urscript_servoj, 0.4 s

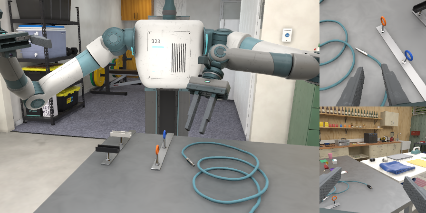R joints 17 53 25 113 -73 64 -19, 582 -409 320, 69 72 -7, 70 -70 -14, 128. L joints 78 41 -83 139 -129 80 68, 533 74 78, 50 -33 -80, -50 -86 4, 36. Torso joints 657. Camera 1343 -31 365, -97 -1 -26, -1 100 1
servoj([0.2904, 0.9241, 0.4441, 1.9721, -1.2770, 1.1126, -0.3314]) # right
rq_move(0) # right
servoj([1.3646, 0.7159, -1.4487, 2.4207, -2.2602, 1.3918, 1.1932]) # left
rq_move(183) # left
set_torso([0.657])

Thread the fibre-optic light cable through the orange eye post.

servoj([0.2899, 0.9239, 0.4453, 1.9734, -1.2766, 1.1124, -0.3309]) # right
servoj([1.3231, 0.5668, -1.5063, 2.3738, -2.3147, 1.5226, 1.3022]) # left
